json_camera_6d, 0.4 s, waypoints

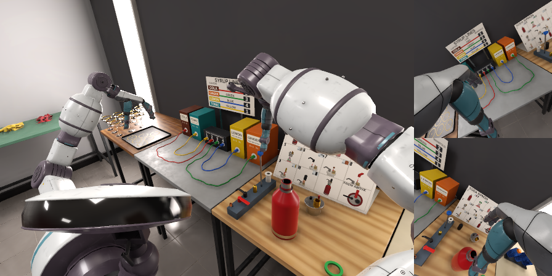R 227 0 722, 11 90 43, 76 -36 55, 119, tips 21 -14 152, 30 130 154, 6 130 155. L -336 -87 1118, 15 90 41, -74 38 -56, 119, tips 21 14 152, 30 -130 154, 6 -130 154. Base. Camera 1577, -11 -90 -43
{"right": {"position": [0.227, 0.000, 0.722], "rotation": [-0.646, -0.266, 0.716, 0.756, -0.357, 0.549], "gripper": 0.119, "thumb": [0.021, -0.014, 0.152], "index": [0.030, 0.130, 0.154], "middle": [0.006, 0.130, 0.155]}, "left": {"position": [-0.336, -0.087, 1.118], "rotation": [0.661, 0.218, -0.718, -0.735, 0.379, -0.562], "gripper": 0.119, "thumb": [0.021, 0.014, 0.152], "index": [0.030, -0.130, 0.154], "middle": [0.006, -0.130, 0.154]}, "base": [0.000, 0.000, 0.000]}

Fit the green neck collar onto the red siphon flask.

{"right": {"position": [0.227, 0.000, 0.723], "rotation": [-0.646, -0.266, 0.716, 0.756, -0.357, 0.549], "gripper": 0.119, "thumb": [0.021, -0.014, 0.152], "index": [0.030, 0.130, 0.154], "middle": [0.006, 0.130, 0.155]}, "left": {"position": [-0.313, -0.127, 1.110], "rotation": [0.696, -0.238, -0.677, -0.534, 0.458, -0.710], "gripper": 0.119, "thumb": [0.021, 0.014, 0.152], "index": [0.030, -0.130, 0.154], "middle": [0.006, -0.130, 0.154]}, "base": [0.000, 0.000, 0.000]}
